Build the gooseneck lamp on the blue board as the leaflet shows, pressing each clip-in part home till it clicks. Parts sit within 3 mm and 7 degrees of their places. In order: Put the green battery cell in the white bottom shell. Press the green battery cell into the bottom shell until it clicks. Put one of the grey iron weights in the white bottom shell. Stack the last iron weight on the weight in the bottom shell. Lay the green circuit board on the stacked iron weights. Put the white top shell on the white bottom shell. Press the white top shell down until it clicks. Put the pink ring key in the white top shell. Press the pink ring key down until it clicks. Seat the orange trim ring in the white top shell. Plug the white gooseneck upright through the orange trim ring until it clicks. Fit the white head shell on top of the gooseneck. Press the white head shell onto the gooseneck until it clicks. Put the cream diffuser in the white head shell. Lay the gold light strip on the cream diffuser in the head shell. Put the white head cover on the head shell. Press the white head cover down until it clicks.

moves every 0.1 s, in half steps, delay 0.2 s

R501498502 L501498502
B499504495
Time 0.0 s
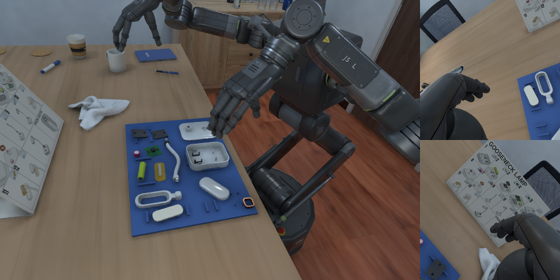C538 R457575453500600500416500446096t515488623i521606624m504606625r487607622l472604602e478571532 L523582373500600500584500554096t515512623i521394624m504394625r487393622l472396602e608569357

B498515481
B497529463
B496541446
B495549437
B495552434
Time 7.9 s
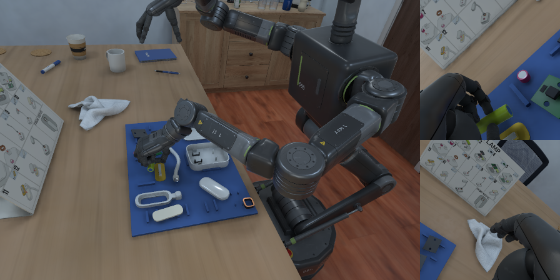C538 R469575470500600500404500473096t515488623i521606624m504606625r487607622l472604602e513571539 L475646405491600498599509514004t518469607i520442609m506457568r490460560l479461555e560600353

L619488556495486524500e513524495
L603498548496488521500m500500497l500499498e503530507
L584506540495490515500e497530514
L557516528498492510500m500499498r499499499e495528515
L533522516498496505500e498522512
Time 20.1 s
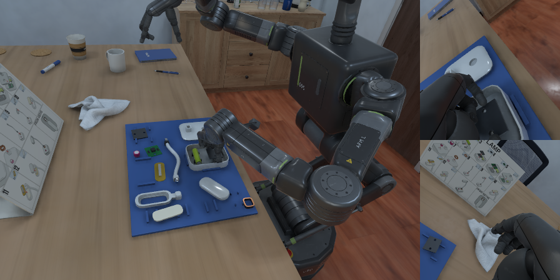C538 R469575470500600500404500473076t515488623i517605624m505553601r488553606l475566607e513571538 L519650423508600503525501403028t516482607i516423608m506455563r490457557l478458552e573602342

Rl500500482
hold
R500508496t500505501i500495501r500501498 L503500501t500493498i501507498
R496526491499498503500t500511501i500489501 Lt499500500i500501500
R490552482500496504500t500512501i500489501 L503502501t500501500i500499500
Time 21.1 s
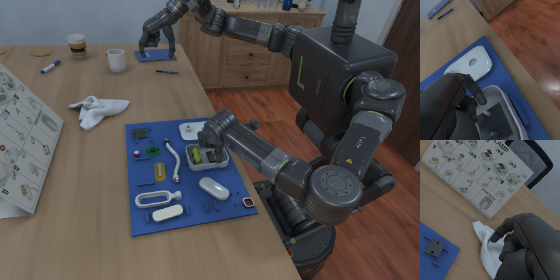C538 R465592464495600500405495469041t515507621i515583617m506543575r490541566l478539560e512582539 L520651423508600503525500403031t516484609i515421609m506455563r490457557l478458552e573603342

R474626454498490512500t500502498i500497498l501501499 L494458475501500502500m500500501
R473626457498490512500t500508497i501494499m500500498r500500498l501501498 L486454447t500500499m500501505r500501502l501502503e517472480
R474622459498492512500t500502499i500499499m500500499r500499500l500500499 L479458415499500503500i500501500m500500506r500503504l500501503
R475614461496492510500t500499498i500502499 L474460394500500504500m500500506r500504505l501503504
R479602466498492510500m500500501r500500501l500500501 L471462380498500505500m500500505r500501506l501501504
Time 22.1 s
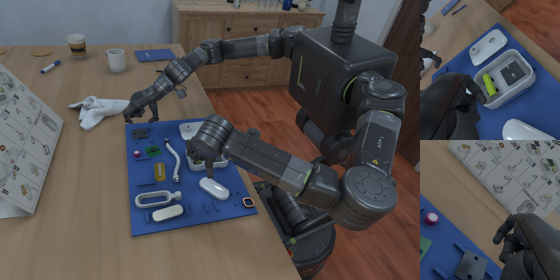C538 R453644446481598496412481457034t515513610i516581611m506543574r490540566l479539560e514607532 L510635387504600502525501403035t515488610i515419612m506456573r490460565l479461559e583594334

L476478404497500503500
R501498502 L478480418
L484486437
L488488455498500501500
L494490475
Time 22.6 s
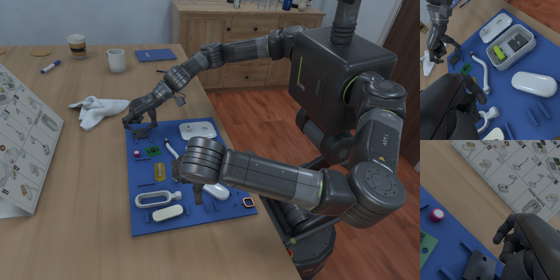C538 R452647445480598495412480456034t515513610i516581611m506543574r490540566l479539560e515609532 L503630363501600501525501403035t515488610i515419612m506456574r490460566l478461559e581591335

L497494488
L502498499498500501500
hold
hold
hold
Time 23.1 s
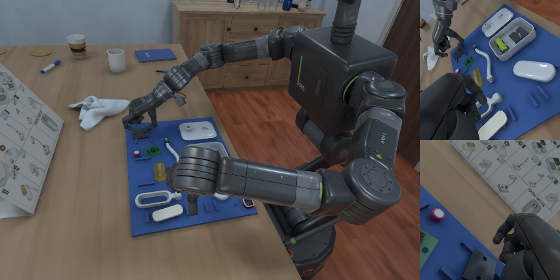C538 R452647445480598495412480456034t515513610i516581611m506543574r490540566l479539560e515609532 L502629357500600500525500403035t515488610i515419612m506456574r490460566l478461559e580590335

hold
R503496503
L502498504
hold
R501496502
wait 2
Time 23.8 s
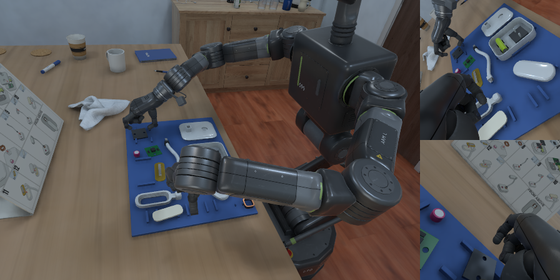C538 R452647445480598495412480456034t515513610i516581611m506543574r490540566l479539560e515609532 L502629358500600500525500403035t515488610i515419612m506456574r490460566l478461559e580590335

R501498502509504496500
R500496500518508490500
R499496498527510486500
R499496498529510486500
R500500500525508487500
R500502500516506491500
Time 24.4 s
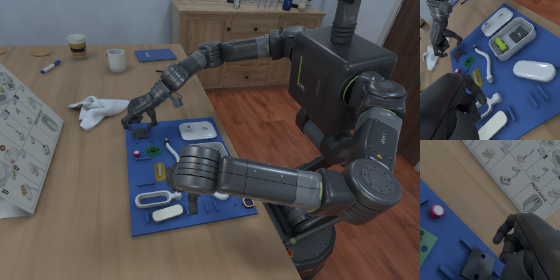C538 R452647445488599511409493459034t515513610i516581611m506543574r490540566l479539560e512605524 L502629358500600500525500403035t515488610i515419612m506456574r490460566l478461559e580590335

R501502502509504496500
R503500501504502498500
R502498504
hold
hold
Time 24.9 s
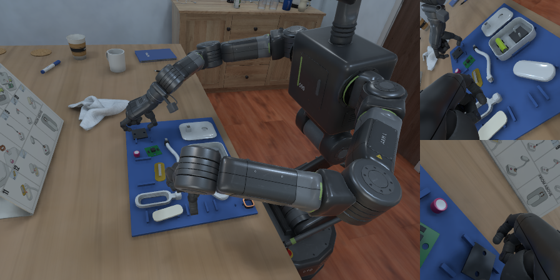C538 R453647445492598519407500462034t515513610i516581611m506543574r490540566l479539560e511603519 L502629358500600500525500403035t515488610i515419612m506456574r490460566l478461559e580590335

hold
R501506502496498500500
R503514501494496501500
R503520501493496499500
R503520501493496499500
R501518502
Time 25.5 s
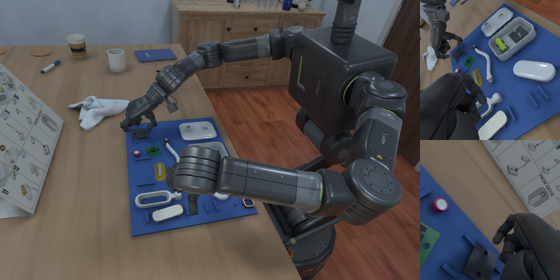C538 R453649445492598516408499461034t515513610i516581611m506543574r490540566l479539560e511604520 L502629358500600500525500403035t515488610i515419612m506456574r490460566l478461559e580590335

R501516502
R501510502
hold
hold
hold
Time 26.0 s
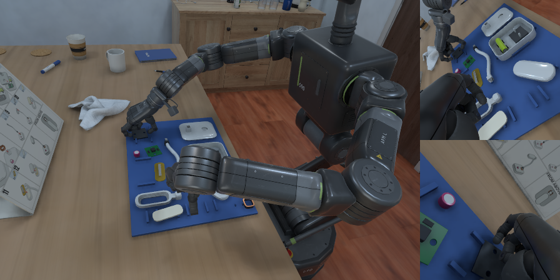C538 R452654445493599514409499459034t515513610i516581611m506543574r490540566l479539560e512606521 L502629358500600500525500403035t515488610i515419612m506456574r490460566l478461559e580590335

R502500504t501505496i501495496
R500504504
hold
Rt500504499i499502500
Ri500497499
Rt500504499i500495499m500500498r500500498l500500498
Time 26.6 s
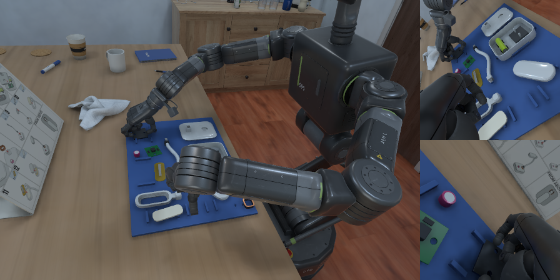C538 R452654445492599514409499459028t516518607i516577608m506543574r490540566l479539560e512606521 L502629358500600500525500403035t515488610i515419612m506456574r490460566l478461559e580590335

Rm500500497r500500497
R501498502t500504499l500500497
R501494502t500505499i501494499m500500497r500501498
R503490501i501493499r500501498l501501498
R503478501
R508464499498506501500t500507498i501492497m500500498r500500498l501501498
R524454494497524499500
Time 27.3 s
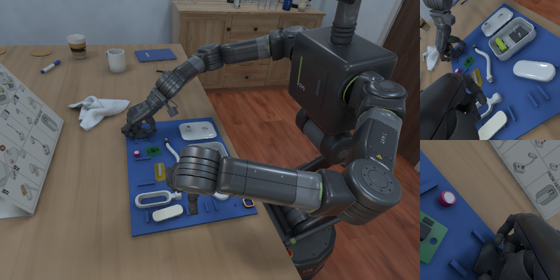C538 R452654445493599514409499459027t517518607i516577608m506543570r490541562l479540556e512606521 L502629358500600500525500403035t515488610i515419612m506456574r490460566l478461559e580590335

R545454488495544498500t500509498i501490497m500500497r500501498l500500498
R568458476492562497500
R585468470490574498500t500510497i502489496m500501498r500501498e497488441
R599476467488580498500e494472431
R603482467489582500500t500511497i502488496m500501498r500500498l500501499e496460424
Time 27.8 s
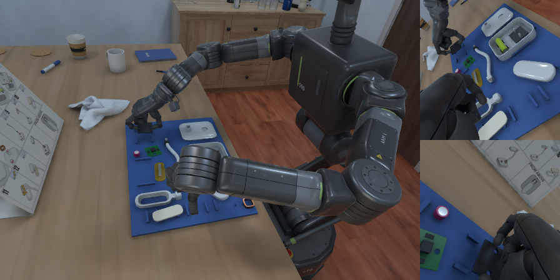C538 R462644442498599511401499489027t517518607i516577608m506543567r490542560l479540554e511603514 L502629358500600500525500403035t515488610i515419612m506456574r490460566l478461559e580590335

R609486465490584502500e499460416
R614492462491584504500t500513496i502486495m500500498r500501498l500501498e506458406
R618496461491584504500e509434403
R618500461492582506500e516416400
R615504464494580507500e525422400
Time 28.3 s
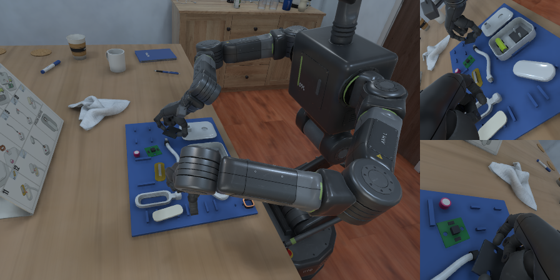C538 R487642433500600501416500554028t517518607i516577608m506544564r490543557l478541552e511593495 L502629358500600500525500403035t515488610i515419612m506456574r490460566l478461559e580590335

R608508467494574507500e533448408
R594510471496562506500e533474425
R579516475497550503500e531494439
R552520484498534501500e521510458
R529524492498518501500
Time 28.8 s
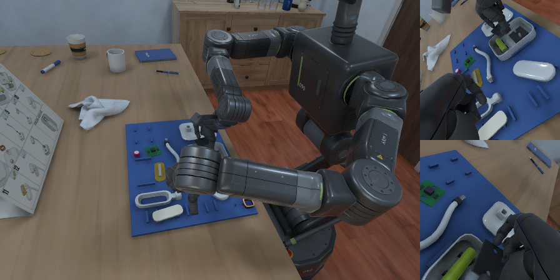C538 R512644424493600497461500592028t517518607i516577608m506544564r490543557l478542551e518581475 L502629358500600500525500403035t515488610i515419612m506456574r490460566l478461559e580590335

R513516499
R507506501500502500500
R503498501
hold
hold
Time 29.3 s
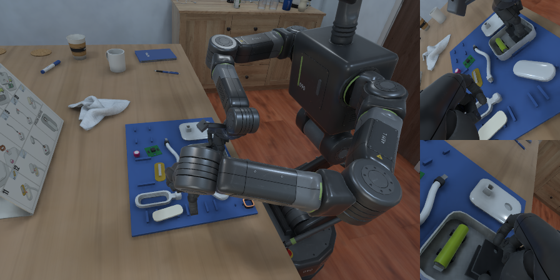C538 R518648422492600498472500596028t517518607i516577608m506544564r490543557l478542551e519584473 L502629358500600500525500403035t515488610i515419612m506456574r490460566l478461559e580590335

R501498502501500497500
R501502502505500496500
R501506502
R501508502
R499508503
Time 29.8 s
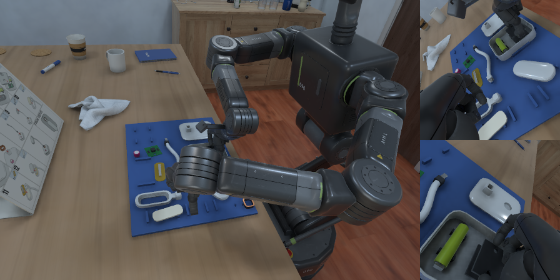C538 R518648422494600500472499596028t517518607i516577608m506544564r490543557l478542551e520584472 L502629358500600500525500403035t515488610i515419612m506456574r490460566l478461559e580590335

R499506503
hold
hold
hold
R502500504t500506498i501493498
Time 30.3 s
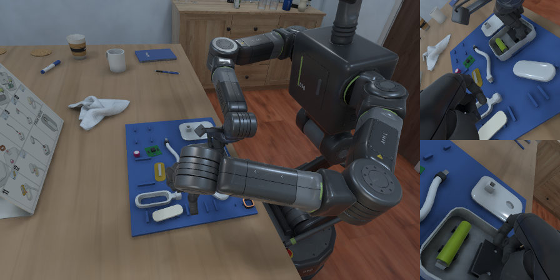C538 R517650422494600500472498596028t517518607i516577608m506544564r490543557l478542551e520585472 L502629358500600500525500403035t515488610i515419612m506456574r490460566l478461559e580590335

R502502504t501500500i500499500
Rt500499500i500501500
Rt500498500i500502500
Rt499497502i499503502
R501496502t499496503i499504504
R499482503500498500500t499496504
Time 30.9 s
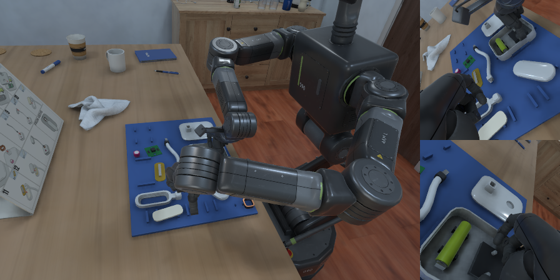C538 R517650422494600500472499596030t516517607i516579608m506544564r490543557l478542551e520585472 L502629358500600500525500403035t515488610i515419612m506456574r490460566l478461559e580590335

R493466503502490499500t499496503
R472460505502470499500m500499503r500499502l500499501
R452466505500450500500t500500499i500499500m500500506r500500504l501497503e484474529
R434474508499432498500i500499499m500500506r500499504l501498505e476484545
R425480508501422497500m500500506e473494559
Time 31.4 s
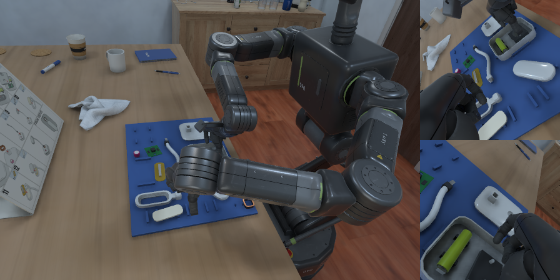C538 R512644422495600499456498590036t515512611i515582612m506544567r490542558l478540552e518580475 L502629358500600500525500403035t515488610i515419612m506456574r490460566l478461559e580590335

R421484508502418499500m500500505r500497504l500500502e475474565
R421488508502416499500r500498504l500500502
R421492508502414499500m500500502
R421494508501416497500r500500502l500500502e478490581
R421498508502416499500r500500502l500500502
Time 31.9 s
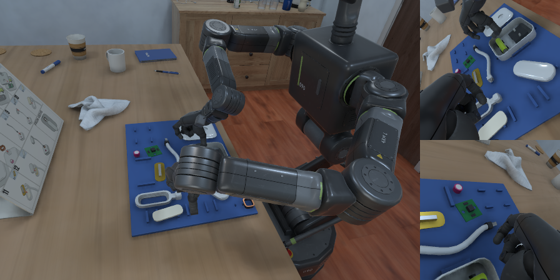C538 R493641424498600498409499542034t516513610i515581611m506544574r490540564l479539557e512575491 L502629358500600500525500403035t515488610i515419612m506456574r490460566l478461559e580590335

R421500508502416499500
R427504507500420500500
R432508505500428500500
R443516505500438500500
R452520505500450500500
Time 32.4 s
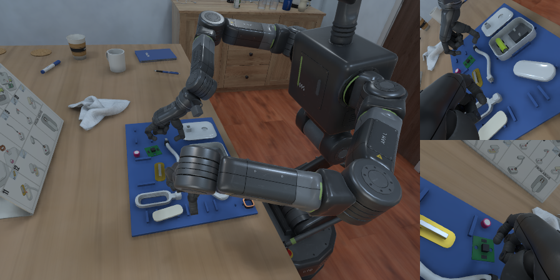C538 R475642425499600500403499477034t516513610i515581611m506544574r490540566l478539559e509575508 L502629358500600500525500403035t515488610i515419612m506456574r490460566l478461559e580590335

R467526505500466500500
R482526503500482500500
R494520502500492500500
hold
hold
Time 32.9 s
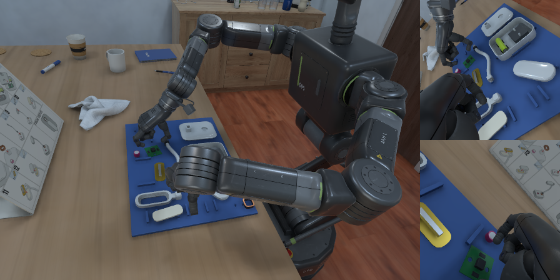C538 R467648425500600501412500452034t516513610i515581611m506544574r490540566l478539559e508579512 L502629358500600500525500403035t515488610i515419612m506456574r490460566l478461559e580590335

hold
R503504501t500503497i500497497
R503510501t501505496i501495496
R503514501498500501500
R501514502t501504498i501496499
R501514502t500505500i500495501
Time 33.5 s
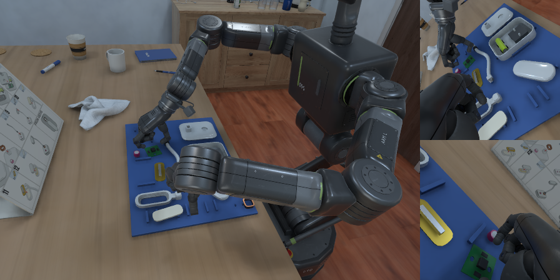C538 R468649425500600500412500452029t516517607i516577608m506544574r490540566l478539559e508580512 L502629358500600500525500403035t515488610i515419612m506456574r490460566l478461559e580590335

R501514502i500495500
R503512501t500503500i500495500
R503512501i501495500
R503508501t501501500i501495500
R501506502t501502500i501495500
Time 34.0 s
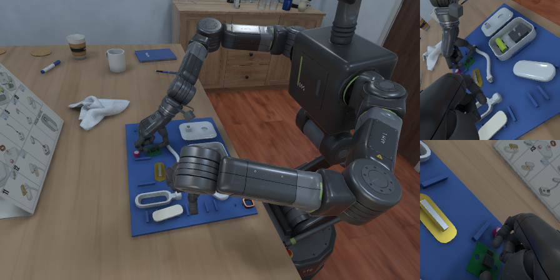C538 R468653425499600500412499452020t516522606i517570608m506544574r490540566l478539559e508582512 L502629358500600500525500403035t515488610i515419612m506456574r490460566l478461559e580590335

Rt501504500i501495500
Rt501504500i500495500
R503504503t501504500i500495500
Rt500504500i500495500
Rt500504500i500495500
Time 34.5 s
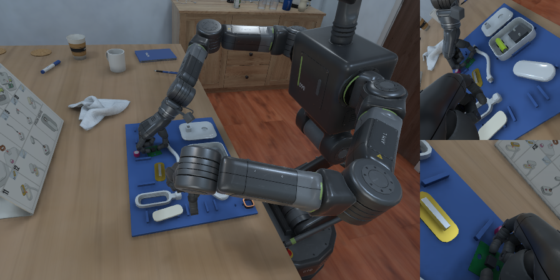C538 R467655425500600500412500452012t517526606i518562608m506544574r490540566l478539559e508583511 L502630358500600500525500403035t515488610i515419612m506456574r490460566l478461559e580590335

Rt500504500i501495500
Rt500504500i500495500
Rt500500499i500498499
R501494502t501504498i501495497m500500498r500501498l501500499
R501490502t501509495i502492494m500500497r500500497l501500497
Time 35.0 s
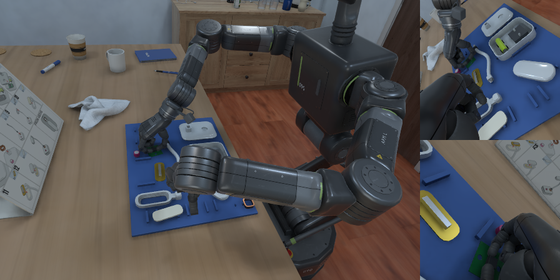C538 R468655425499600500412499452004t517531607i518557609m506544574r490540566l478539559e508583512 L502629358500600500525500403035t515488610i515419612m506456574r490460566l478461559e580590335

R503476503t501510495i502491494m500500497
R510466502t500511495i502488494m500500497r500500497l501500497
R530456500500504500500i502487493m500500497r500500497l501500498
R559456497500508500500m500500497l500500498
R591458494500512500500m500500497r499500497l500500498
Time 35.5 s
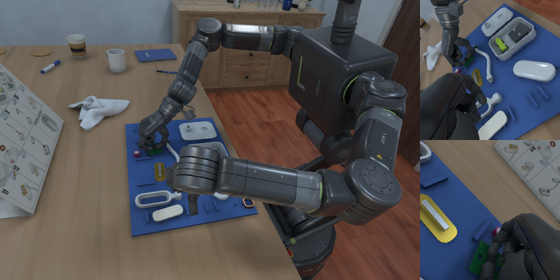C538 R469650425499600500412499452003t518533607i518557609m506544570r491540562l479539556e508580513 L502629358500600500525500403035t515488610i515419612m506456574r490460566l478461559e580590335

R613468495500514500500
R626476494500516500500t502510494m500500497r500501497l500501498
R630484495501516497500
R625490493501516497500m500500497r500501498
R615498495501516497500m500501498l500501499
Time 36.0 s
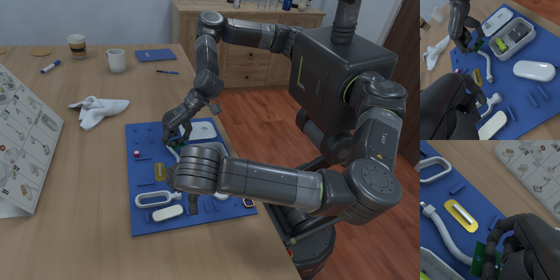C538 R492643424499600499408499462002t517533607i523557609m506544566r490540559l479540553e509575510 L502629358500600500525500403035t515488610i515419612m506456574r490460566l478461559e580590335

R596506496500514500500
R577514498500510500500m500501499r500501499l500501499
R551520498
R530522498502502499500
R512516502t502510495r499501499l500501500
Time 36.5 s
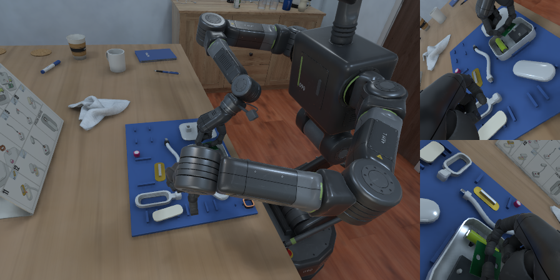C538 R516644422499600499404499472003t518533607i523557609m506545563r490541557l478541551e510576499 L502629358500600500525500403035t515488610i515419612m506456574r490460566l478461559e580590335

R505506502
hold
hold
R501498502500508500500t503510494r500501500
R501500502502516504500
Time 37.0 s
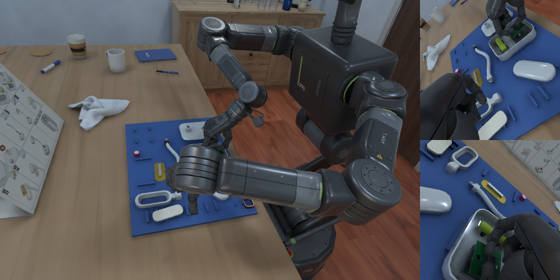C538 R518647422500600500404500473003t518533607i523557609m506545563r490542556l478542551e510577498 L502629358500600500525500403035t515488610i515419612m506456574r490460566l478461559e580590335

R503500503502522506500
R503502503502520506500
R502506504502514504500
R501510502
R501510502
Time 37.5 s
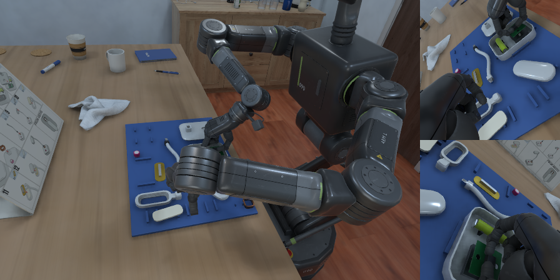C538 R518647422497600502401497486003t519533607i523557609m506545563r490543556l478542551e511579493 L502629358500600500525500403035t515488610i515419612m506456574r490460566l478461559e580590335

R501508502
hold
Rt503510495i498487491
hold
hold
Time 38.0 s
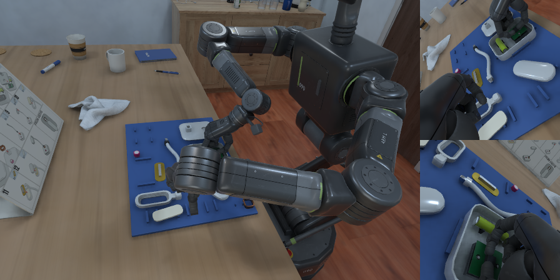C538 R518649422496600502401497487003t519533607i523557609m506545563r490543556l478542551e511580492 L502629358500600500525500403035t515488610i515419612m506456574r490460566l478461559e580590335

R503500503t501505498i498493496 L502496504t500499500i500501500
Rt499500500i501500500 L501494506t501495500i501504499m500500499r500500499l500500499
R505500502t499499500i501501500 L500498522t501498498i501502497m500501500r500500501l501500500
R503496503t500498500i502501500 L498504542t500497500i500502500r500500501
R502478506500498500500t500497500i501502500 L497510569t500493499i500506499m500500498r500500498l501499498
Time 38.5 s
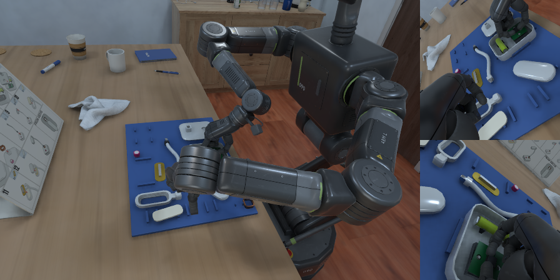C538 R519650422497600502401497487004t519533607i521558609m506545563r490543556l478542551e511580492 L502629358500600500525500403031t515485610i515422611m506456574r490460565l478461559e580590335

R495456513499496498500t500497500i500503499m500500501 L494512589t500500499i500499500m500499500r500501500l500499500e486504508
R482432534499488498500t499496499i498507499m500499505r500500503l500500503 L494512613t501497498i501503498m500500499r500500499l500500499
R466420558499480498500t499499499i496505499m500498507r500498506l501498505 L493516627501498502500t501494498i501506497m500500497r500500497l500500498
R453410579499470498500i497503500m500498508r500499504l501497506 L492516634t500502500i500499500m500500501r500499501l500500501
R448406587499466498500i497500500m500500506r500498505 L493518633t500503499i500497499r500500502
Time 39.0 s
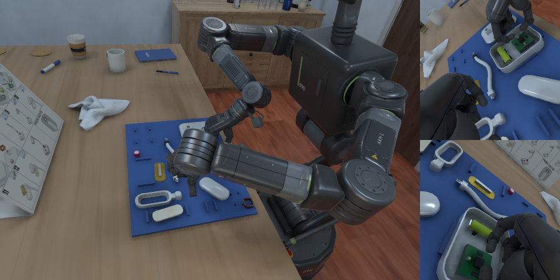C538 R517641426497600502402498482011t518528607i522563608m506544566r490543558l478542553e510572502 L500632377500600500525500403026t516481608i516425609m506456573r490460565l479461558e577592337

R444402593497464499500m500501504l500500502 L493518633t500506499i499494499r500500502l500500502e453510537
R443404596499462498500r500498503l500500502 L493518631i500497499r500500501e449506543
R442404599499462498500r500500502 L491516632e445504549
R443408596499462498500m500500501r500500502 L493516631500498500500
R444412593499464498500 L493518631
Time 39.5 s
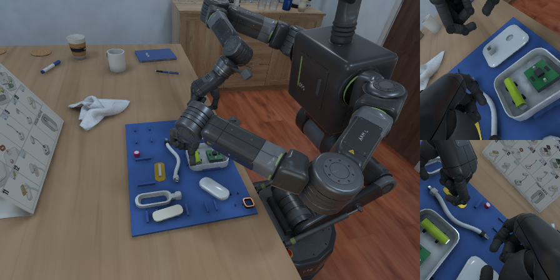C538 R503619447498600500411499455011t518529606i518564608m506544573r490540565l478540558e516562540 L498637409500600500526500403030t516484607i516422607m506456574r490460566l478461559e566595347

R447418585499466498500 L492516629
R455428573501470497500 L494518620e448508568
R462440559502474499500 L494514609e455504567
R473456544502480499500 L497512590e464502559
R481468532500486500500 L497508575e472504553
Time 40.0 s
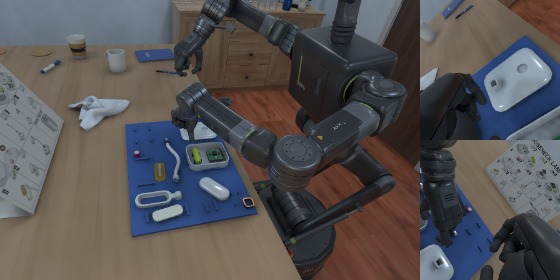C538 R491599468500600499427500432011t518529606i518564608m506544574r490540566l478539559e527563562 L496642440500600499527499404030t516484607i516422608m506456574r490460566l478461559e552597363

R492484517 L500510550e481506536
L499510533e489506524
L502508514
hold
hold
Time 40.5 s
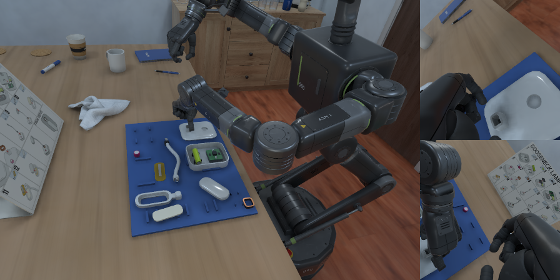C538 R487594474501600499432500426011t518529606i518564608m506544574r490540566l478539559e529563564 L495645455500600500527499404030t516484607i516422608m506456574r490460566l478461559e548598371

R504498498
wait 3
R503498497 L500496496
R505498496
hold
hold
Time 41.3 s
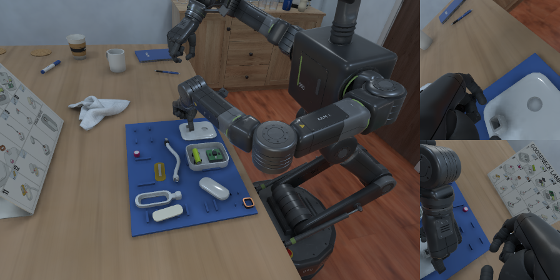C538 R487594474501600499432500426011t518529606i518564608m506544574r490540566l478539559e529563564 L495645455500600500527500404030t516484607i516422608m506456574r490460566l478461559e548598371

hold
L504508498t500495500i500505500
L504520500503498501500
L504528500i500505500
L502526499t501497499i501505500
L502520499i501505500
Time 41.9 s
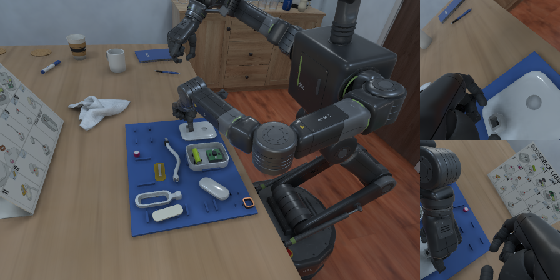C538 R487594473501600499432500426011t518529606i518564608m506544574r490540566l478539559e529563564 L495648455500600501527501404024t516480607i516426608m506456574r490460566l478461559e549600371

L502516499i501505500
Lt500499500i500505500
Lt500497500i500505500
Lt500496500i500505500
Lt501496500i501505500
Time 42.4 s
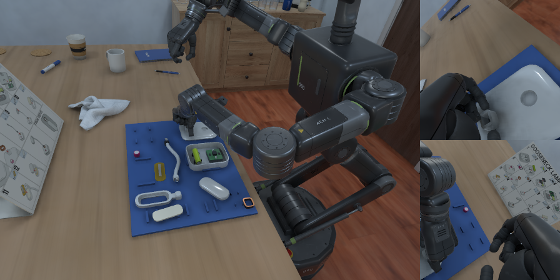C538 R487594473501600499432500426011t518529606i518564608m506544574r490540566l478539559e529563564 L495652455500600501528501404017t517477606i517434608m506456574r490460566l478461559e549602371

Lt501496500i501505500
Lt501496500i501505500
Lt500499500i500502499
Lt500496498i501504497m500500498r500500498l500500498
L502496499t500493497i501508495m500500497r500500497l501500497
L502490499m500500497
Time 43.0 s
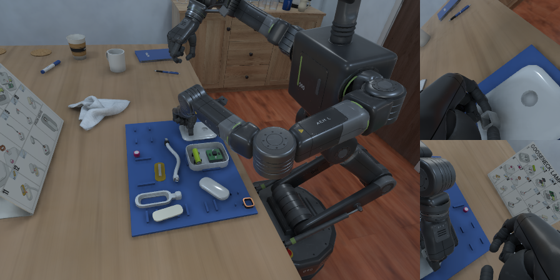C538 R487594473501600499432500426011t518529606i518564608m506544574r490540566l478539559e529563564 L495652455500600501528501404010t518472607i518438608m506456574r490460566l478461559e549602371

L503478497t500492497i502511495m500500497r500500497l501499497
L504466490m500500497r500500497
L510456467500500500500m500500497l500500498
L516452441t500492496m500500497r500500497l500500498
L523452412e536474431
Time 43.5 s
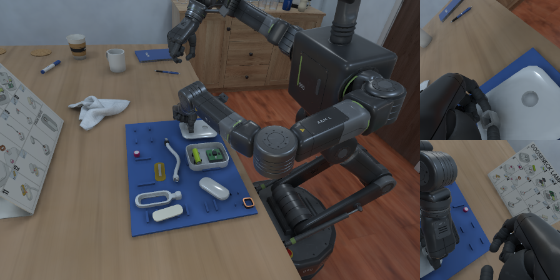C538 R487594473501600499432500426011t518529606i518564608m506544574r490540566l478539559e529563564 L495647453499600501527501404009t518471607i519438609m506456569r490460561l479460555e549599369

L527456391m500500497r500499497l500499498e549476421
L530464385e556482422
L530478392m500500497r500499498l500499498e556492433
L526496408
L521508426
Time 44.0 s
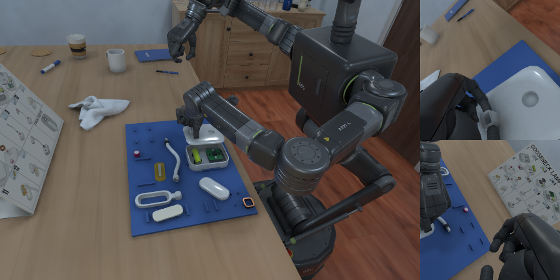C538 R487594473501600499432500426011t518529606i518564608m506544574r490540566l478539559e529563564 L501638429499600501528501404009t518471607i519438609m506456565r490459558l478459552e561595351

L514522455m500499499r499499499
L506526478
L502520495
hold
hold
